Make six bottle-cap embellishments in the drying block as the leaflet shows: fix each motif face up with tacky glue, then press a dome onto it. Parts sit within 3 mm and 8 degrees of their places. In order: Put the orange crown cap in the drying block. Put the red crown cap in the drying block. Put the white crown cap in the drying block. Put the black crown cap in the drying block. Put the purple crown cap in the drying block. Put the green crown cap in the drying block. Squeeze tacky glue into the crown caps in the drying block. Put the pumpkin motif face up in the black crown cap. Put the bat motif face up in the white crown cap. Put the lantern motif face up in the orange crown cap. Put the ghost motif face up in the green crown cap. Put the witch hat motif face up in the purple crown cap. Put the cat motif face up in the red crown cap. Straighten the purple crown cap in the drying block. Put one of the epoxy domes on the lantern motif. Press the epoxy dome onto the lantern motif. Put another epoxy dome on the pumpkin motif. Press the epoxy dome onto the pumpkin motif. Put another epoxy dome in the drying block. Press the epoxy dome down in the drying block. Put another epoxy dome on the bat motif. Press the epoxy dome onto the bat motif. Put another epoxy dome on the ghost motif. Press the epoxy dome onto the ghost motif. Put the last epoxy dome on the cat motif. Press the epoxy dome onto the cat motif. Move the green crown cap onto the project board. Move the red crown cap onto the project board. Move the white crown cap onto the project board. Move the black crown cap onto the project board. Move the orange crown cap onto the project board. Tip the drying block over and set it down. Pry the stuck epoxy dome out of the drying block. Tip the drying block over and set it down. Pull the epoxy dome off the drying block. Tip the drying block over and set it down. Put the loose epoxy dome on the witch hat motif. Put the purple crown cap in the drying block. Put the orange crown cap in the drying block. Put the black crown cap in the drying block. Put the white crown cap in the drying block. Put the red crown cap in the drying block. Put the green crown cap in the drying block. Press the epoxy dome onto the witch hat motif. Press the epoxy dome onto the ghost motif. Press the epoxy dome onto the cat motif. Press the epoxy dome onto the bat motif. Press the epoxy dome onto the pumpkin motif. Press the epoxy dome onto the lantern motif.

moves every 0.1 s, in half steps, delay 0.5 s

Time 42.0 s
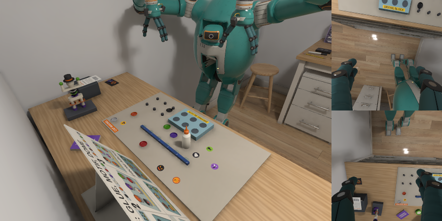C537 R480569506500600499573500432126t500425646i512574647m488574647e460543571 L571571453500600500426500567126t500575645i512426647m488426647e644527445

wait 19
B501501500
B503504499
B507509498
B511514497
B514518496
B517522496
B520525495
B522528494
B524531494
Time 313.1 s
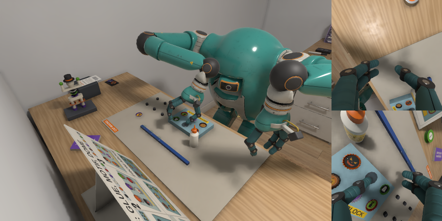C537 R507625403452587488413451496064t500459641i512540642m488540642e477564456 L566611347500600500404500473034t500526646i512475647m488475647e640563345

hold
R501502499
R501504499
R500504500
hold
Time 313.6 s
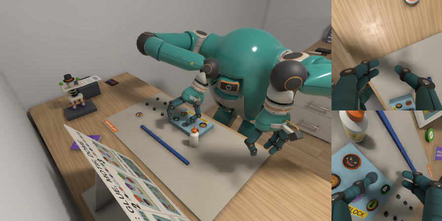C537 R507625403452587488413451496064t500459641i512540642m488540642e477565456 L566611347500600500404500473034t500526646i512475647m488475647e640563345

R497500500
Re501492501
R497502500
R496502502
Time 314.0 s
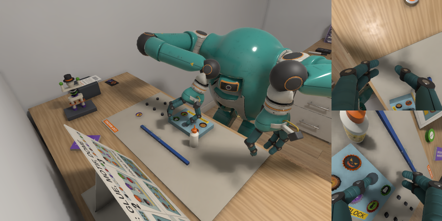C537 R507626403452587488413451496064t500459641i512540642m488540642e477565456 L566611347500600500404500473034t500526646i512475647m488475647e640563345

R496502502
hold
R497502500
Rt500501501
hold
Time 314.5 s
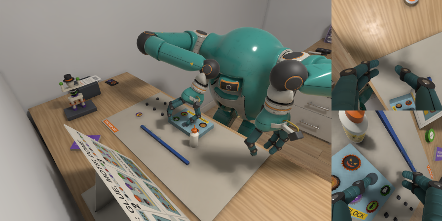C537 R507626403452587487413451496065t500458640i512540642m488540642e477564456 L566611347500600500404500473034t500526646i512475647m488475647e640563345

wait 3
R494502500
R494500500
hold
hold
R497500500
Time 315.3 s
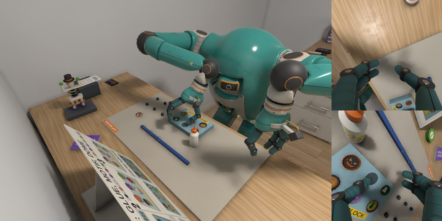C537 R507626403452587487413452496065t500458641i512540642m488540642e477564457 L566611347500600500404500473034t500526646i512475647m488475647e640563345

Rt500502499
R497500500t500503499
R497498500
Rt500501500
R500498500t500499500
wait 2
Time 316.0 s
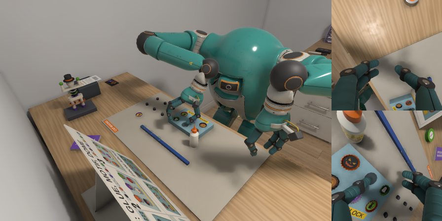C537 R506626403452587488413451496064t500459641i512540642m488540642e477564457 L566611347500600500404500473034t500526646i512475647m488475647e640563345

hold
R500498500501502496500
R497496500501502490500
R497500500499502483500
R497506500501502479500
R496510502502504474500
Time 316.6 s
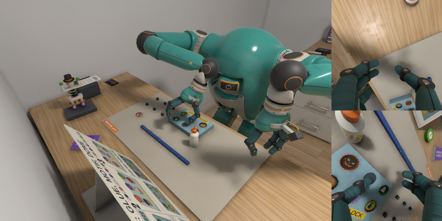C537 R506625403452587488413451496064t500459641i512540642m488540642e477564457 L566611347500600500404500473034t500526646i512475647m488475647e640563345

R496510502501504473500
R493510502502504472500
R494510500502504472500
R494510500503504473500
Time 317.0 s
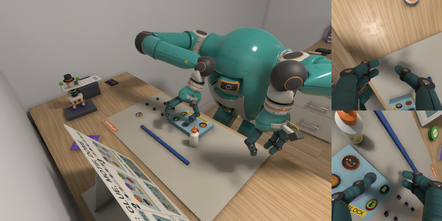C537 R506625403462592489408461497064t500459641i512540642m488540642e474565460 L566611347500600500404500473034t500526646i512475647m488475647e640563345

R496510502502502474500
R496508502502502474500
R496508502502504474500
R497508500501504482500
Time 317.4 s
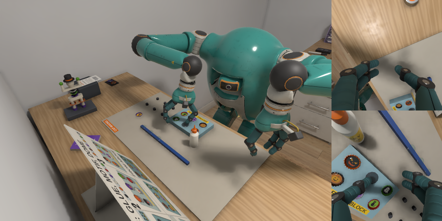C537 R505628404482598491402482500064t500459641i512540642m488540642e469570467 L566611347500600500404500473034t500526646i512475647m488475647e640563345

R497506500502502489500
R497504500
R500506500
hold
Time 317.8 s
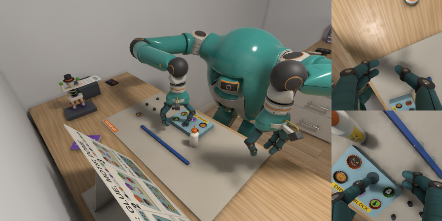C537 R505630404501600493400501502064t500459641i512540642m488540642e465575472 L566611347500600500404500473034t500526646i512475647m488475647e640563345

hold
hold
hold
hold
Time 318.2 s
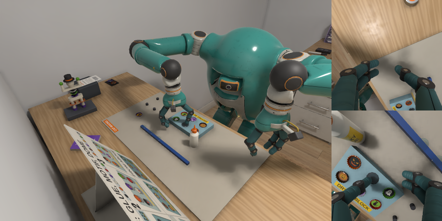C537 R504631404506600494400506503064t500459641i512540642m488540642e465577473 L566611347500600500404500473034t500526646i512475647m488475647e640563345

R501502501
hold
R500504500
hold
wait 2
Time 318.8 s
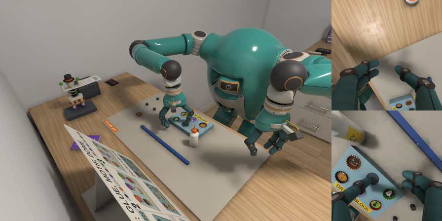C537 R505631404506600494400506503064t500459641i512540642m488540642e465577473 L566611347500600500404500473034t500526646i512475647m488475647e640563345

hold
R499500499499498499500
hold
R500502500
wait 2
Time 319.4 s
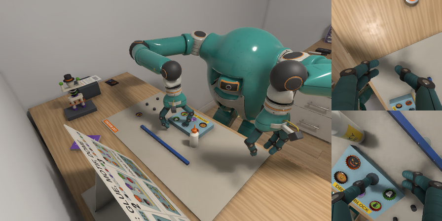C537 R505632404506600494400506503064t500459640i512540642m488540642e465577473 L566611347500600500404500473034t500526646i512475647m488475647e640563345

hold
hold
hold
Rt500499501
R500498500
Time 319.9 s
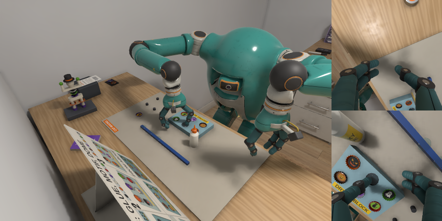C537 R504632404507600493400507502064t500459641i512540642m488540642e464578473 L566611347500600500404500473034t500526646i512475647m488475647e640563345

R497498500
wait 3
Rt500501499
hold
hold
R501498499500500508500
R504494498500500514500
R506492500501500517500
R504494501501500517500
R503498500500500511500
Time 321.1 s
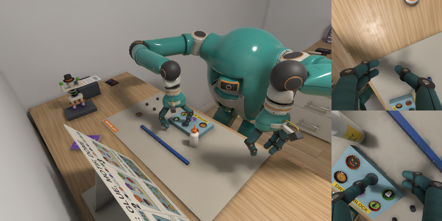C537 R504632404507600493400507502065t500458641i512540642m488540642e464578473 L566611347500600500404500473034t500526646i512475647m488475647e640563345

hold
R497500500
hold
R497500500e499492504
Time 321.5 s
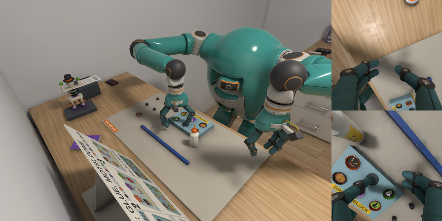C537 R505631404496600494400496502064t500459640i512540642m488540642e466574470 L566611347500600500404500473034t500526646i512475647m488475647e640563345

R497500500
R497500500
hold
hold
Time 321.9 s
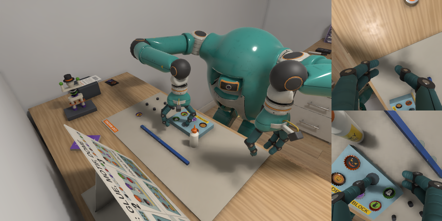C537 R505630404493600494400493502064t500459640i512540642m488540642e467574469 L566611347500600500404500473034t500526646i512475647m488475647e640563345

Rt500500501
hold
hold
R500496500500500506500
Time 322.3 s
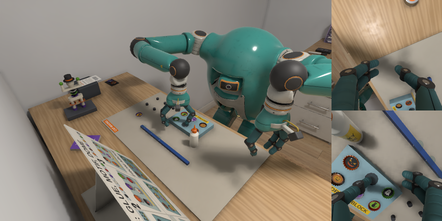C537 R504630404493600494400493502065t500458641i512540642m488540642e467573470 L566611347500600500404500473034t500526646i512475647m488475647e640563345

R503490500500500514500
R503486500501500523500
R500488500502500527500
R497494500502500518500
R496498499
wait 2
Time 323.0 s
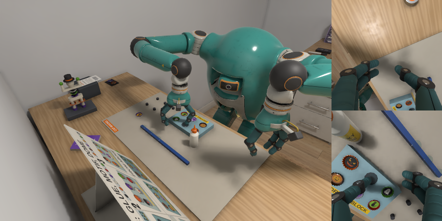C537 R504629404486599494401486502065t500458641i512540642m488540642e468570467 L566611347500600500404500473034t500526646i512475647m488475647e640563345

R499500501
hold
R500500500
hold
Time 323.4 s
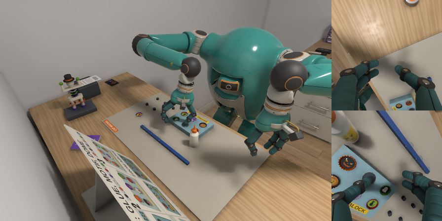C537 R503628404476597495403476502065t500458641i512540642m488540642e470569464 L566611347500600500404500473034t500526646i512475647m488475647e640563345

hold
R500502500
R500504500
R499504501
R497504500t500500499
R494504500
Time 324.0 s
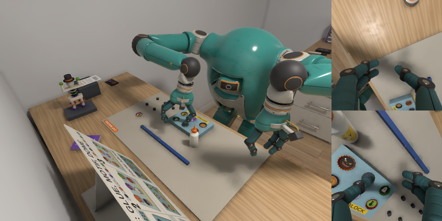C537 R503628404476597495403476502065t500458641i512540642m488540642e470569465 L566611347500600500404500473034t500526646i512475647m488475647e640563345

R493502499
R493502499
R494502500
R496502502
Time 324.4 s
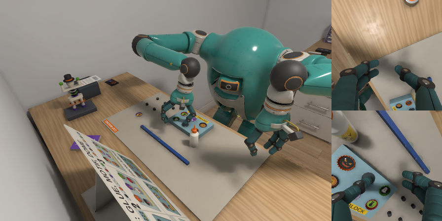C537 R503628404476597495403476502065t500458641i512540642m488540642e470569465 L566611347500600500404500473034t500526646i512475647m488475647e640563345

R496502502
R496502502t500500501
R497502500
hold
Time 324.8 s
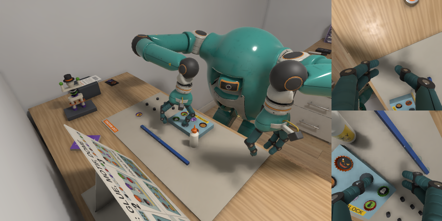C537 R502628404476597495403476502065t500458640i512540642m488540642e470569465 L566611347500600500404500473034t500526646i512475647m488475647e640563345

hold
hold
R500502500
R503502500
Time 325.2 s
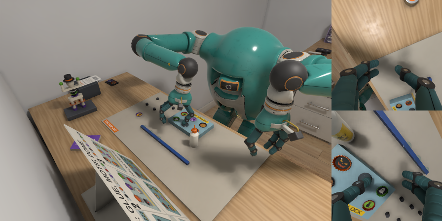C537 R502628404476597495403476502065t500458641i512540642m488540642e469569466 L566611347500600500404500473034t500526646i512475647m488475647e640563345

R504502498t500500501
R504502498
R506502500
R506502500t500498500
R506502500t500497500
R504502498t500496500
hold
Rt500496500
